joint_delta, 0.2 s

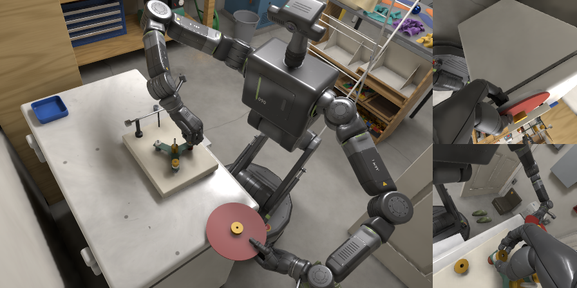R joints 127 49 -121 112 -40 56 116, 383 -127 946, 0 -1 -100, -27 96 -1, 18, tips 16 30 125, 24 62 126, 6 63 126, -10 40 66, -22 39 59. L joints 57 62 -66 76 146 -71 81, 491 253 856, 4 -97 24, -1 24 97, 10, tips 15 -35 124, 23 -60 125, 6 -60 125, -10 -43 56, -22 -41 51. Torso joints 223. Base. Camera 914 362 1756, -54 -38 -75, -67 74 10

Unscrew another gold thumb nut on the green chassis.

R432429565406538677265484t500512497i499493498m500494498r500500498l501500498 L497499502498506499495490t507455472i495530483m498526484r500500500l501501501 B500500500
